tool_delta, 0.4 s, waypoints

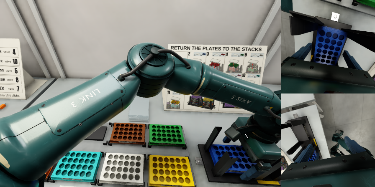R 431 274 28, -1 100 0, -4 0 -100, 104. L 294 406 197, -5 100 -1, 6 1 100, 104. Base. Head 21 39. Camera 446, 0 62 78, 100 0 0

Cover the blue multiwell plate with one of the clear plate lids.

R500500500 L526517400499500523500 B500500500
